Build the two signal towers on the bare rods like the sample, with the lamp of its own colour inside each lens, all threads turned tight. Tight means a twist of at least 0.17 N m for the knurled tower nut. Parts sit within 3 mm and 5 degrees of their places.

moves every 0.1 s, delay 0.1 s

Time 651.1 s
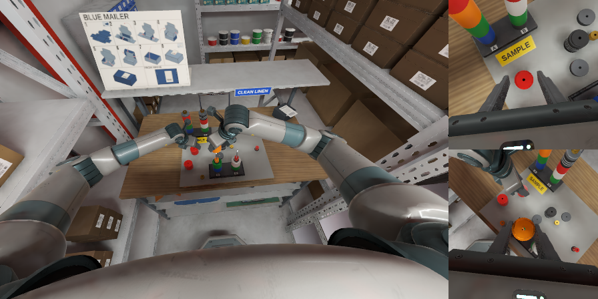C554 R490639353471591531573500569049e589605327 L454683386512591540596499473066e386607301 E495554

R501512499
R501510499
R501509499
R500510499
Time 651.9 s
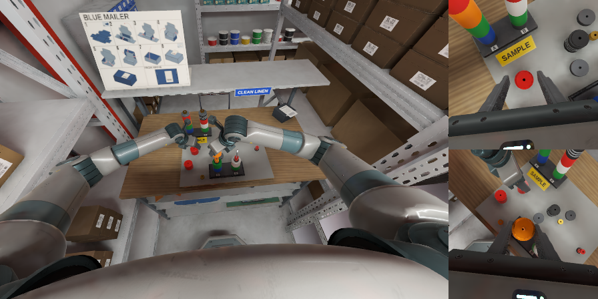C554 R490651353471591531573500569049e591610323 L454683386512591540596499473066e386607301 E495554

R501538499
R500535498 L501500499
R501529499 L501503499
R500524499 L501507499
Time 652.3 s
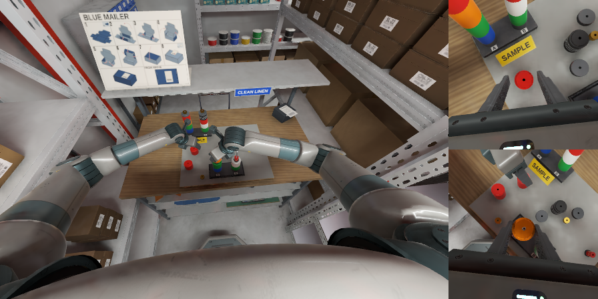C554 R490663353471591531573500569049e592615319 L454684387512591540596499473066e386607301 E495554

R501517499 L501513499
R500511499 L501517499
L501519499e507506501
R500502499500500500517 L500518499
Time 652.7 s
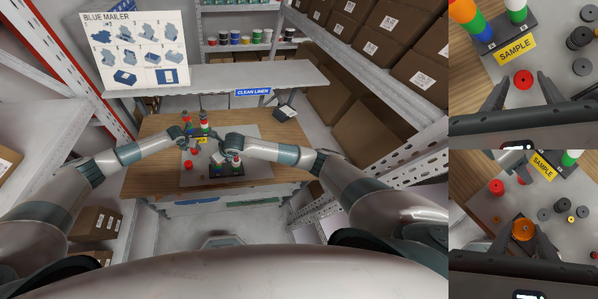C554 R490668353471591531573500569049e592617317 L454688387512591540596499473066e387609300 E495554

L500514499
R500500499 L500510499
L500505499
R500497499 L500501499501500500477
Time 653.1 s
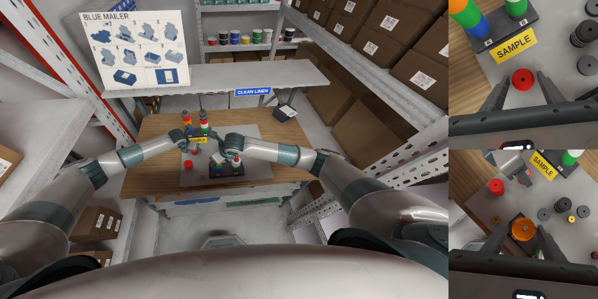C554 R490668353471591531573500569066e592617317 L454693387512591540596499473066e388610300 E495554

R497492503
R494486508
R491477518
R491470527500501500500
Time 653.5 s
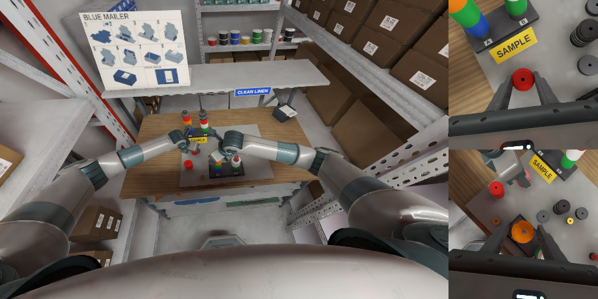C554 R488666355471591531573500569066e591616318 L454693387512590541596500473049e388610300 E495554

R498471534500503500500 L501495499
R509478536500505500500 L502489498
R525490535500507500500 L505480497
R541501534500509500500 L508473494500501501500
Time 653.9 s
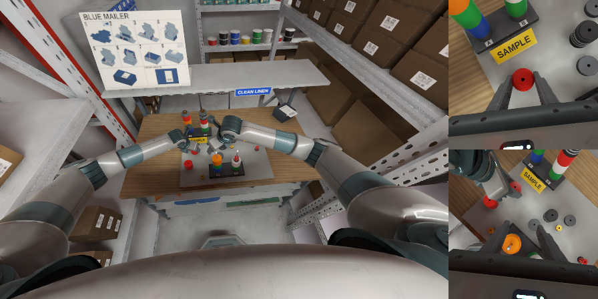C554 R489657366472591531575500566066e588611323 L454691386512590541596500473049e388610300 E495554

R554512531501511500500 L514466491500503501500
R561521528501513500500 L521461488500504500500
R565527525501514500500 L527458485499506500500
R565530523500515500500 L530459482499506500500
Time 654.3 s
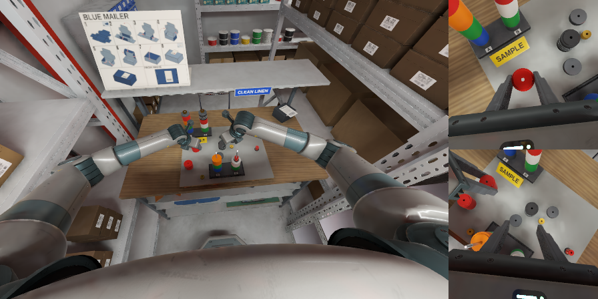C554 R508663378477591535584500554066e600610319 L460679383513590541595500469049e386606302 E495554

R565531521500515500500e534501479 L532460481499507500500
R565532520500514500500 L534461480500508500500
R565532519501514500500 L534461480500508500500
R564533518501513500479 L534461479500508500500e509485516
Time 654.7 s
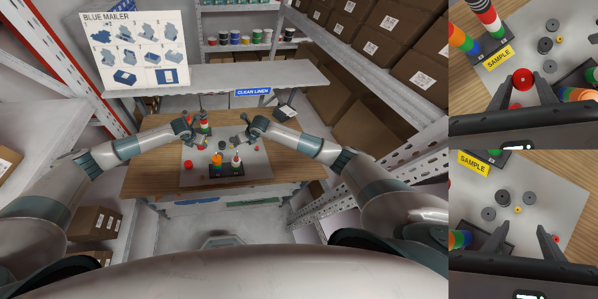C554 R529674385483591538592500540066e611610312 L471666377516591539592500461049e388602305 E495554

R560531517501512500500 L534462479500508500500
R555529516500510500500 L534462479500509500500
R544523513500507499500 L535463479499509500500
R532517508500505499500 L536464480499509500500
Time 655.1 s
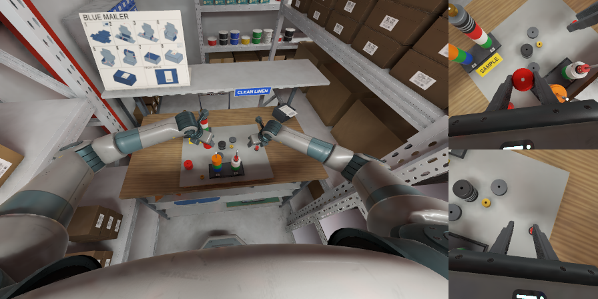C554 R547684391488591540596501529045e618611306 L482654371520591538588500453049e391598311 E495554

R518509504 L537465479500509500500
L538467479500509500500
L539469478500508499500
R500499499 L541471479500508499500
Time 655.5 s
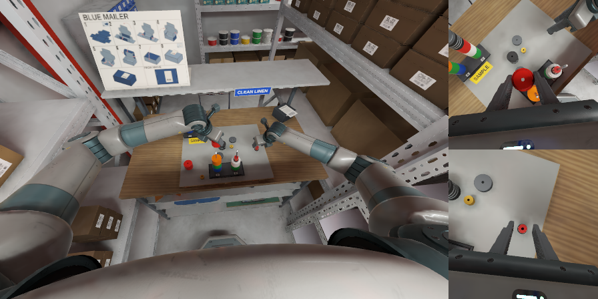C554 R552687392489591540596500526045e619611305 L493644365523591536584500445049e396595315 E495554

L543476480500507500500
L544481481500507500500
L541487483500505500500
L536493486500504500500
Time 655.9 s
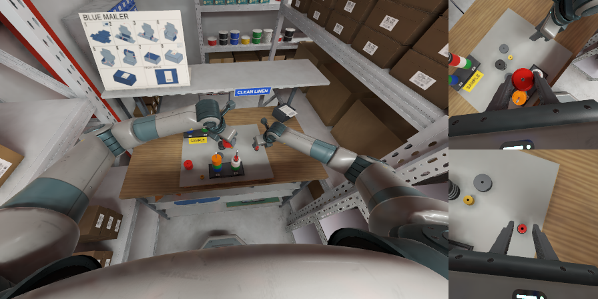C554 R552687392489591540596500526045e619611305 L509636358526591533578500438049e409592322 E495554

L527497489500503500500
L519499493
L510500495
L504500497500501499500
